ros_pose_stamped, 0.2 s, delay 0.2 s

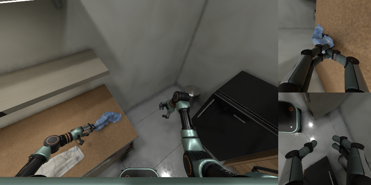R 526 -176 892, 14 26 -95, 98 12 18, 40, tips 0 -29 145, 12 28 146, -12 28 146. L 417 321 869, 61 -58 -53, -39 36 -85, 0, tips 0 15 143, 12 3 145, -12 9 141. Base. Head 0 50. Camera 130 1 1593, 64 0 -77, 0 -100 0
right_pose: {position: {x: 0.5261, y: -0.1761, z: 0.8920}, orientation: {x: -0.645, y: -0.749, z: -0.148, w: 0.033}}
right_gripper: {position: 0.0401}
right_thumb: {thumb_x: 0.0000, thumb_y: -0.0289, thumb_z: 0.1454}
right_index: {index_x: 0.0115, index_y: 0.0283, index_z: 0.1465}
right_middle: {middle_x: -0.0115, middle_y: 0.0281, middle_z: 0.1464}
left_pose: {position: {x: 0.4171, y: 0.3212, z: 0.8694}, orientation: {x: -0.347, y: 0.804, z: -0.445, w: 0.190}}
left_gripper: {position: 0.0000}
left_thumb: {thumb_x: 0.0000, thumb_y: 0.0149, thumb_z: 0.1429}
left_index: {index_x: 0.0115, index_y: 0.0034, index_z: 0.1452}
left_middle: {middle_x: -0.0115, middle_y: 0.0088, middle_z: 0.1414}
base: {forward: 0.0000, left: 0.0000, turn_left: 0.000}
head: {pan: 0.002, tilt: 0.871}

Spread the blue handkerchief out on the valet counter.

right_pose: {position: {x: 0.5261, y: -0.1762, z: 0.8920}, orientation: {x: -0.645, y: -0.749, z: -0.149, w: 0.033}}
right_gripper: {position: 0.0405}
right_thumb: {thumb_x: 0.0000, thumb_y: -0.0297, thumb_z: 0.1456}
right_index: {index_x: 0.0115, index_y: 0.0286, index_z: 0.1468}
right_middle: {middle_x: -0.0115, middle_y: 0.0282, middle_z: 0.1462}
left_pose: {position: {x: 0.4304, y: 0.3033, z: 0.8695}, orientation: {x: -0.329, y: 0.811, z: -0.449, w: 0.180}}
left_thumb: {thumb_x: 0.0000, thumb_y: -0.0030, thumb_z: 0.1341}
left_index: {index_x: 0.0115, index_y: 0.0191, index_z: 0.1357}
left_middle: {middle_x: -0.0115, middle_y: 0.0166, middle_z: 0.1364}
base: {forward: 0.0000, left: 0.0000, turn_left: 0.036}
